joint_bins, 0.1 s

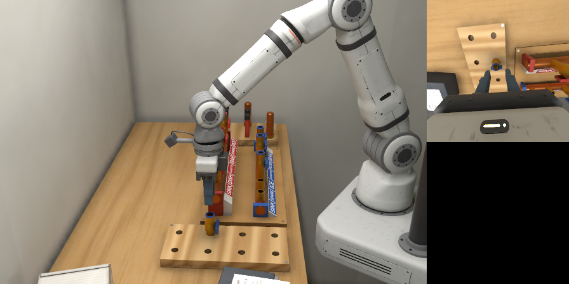R joints -51 20 110 0 50 18, 365 372 134, 0 0 -100, 54 -84 0, 33. Torso joints 473. Base. Camera -246 1136 749, 55 -71 -43, -80 -61 -2

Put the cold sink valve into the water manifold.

128 131 128 128 125 128 76 128 128 128 128
